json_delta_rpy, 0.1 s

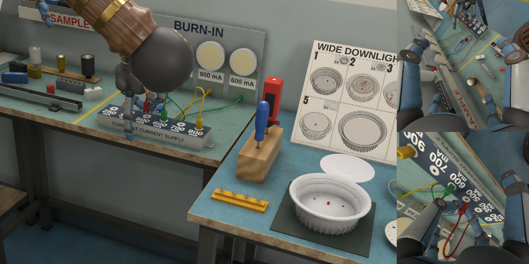R 587 -194 858, 42 13 -90, -29 96 0, 9, tips 0 -14 178, 114 0 178, 1 15 178, -114 0 178. L 647 213 1066, 16 -72 -67, -97 -25 4, 195, tips 0 110 179, 110 0 179, 0 -110 179, -110 0 179. Camera -372 -1094 1476, 71 53 -47, 62 -78 6

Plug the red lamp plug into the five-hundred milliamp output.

{"right": {"position": {"x": -0.4, "y": -0.4, "z": -2.4}, "rotation": {"roll": 0.3, "pitch": 0.2, "yaw": 0.0}, "grip": 0.00}}
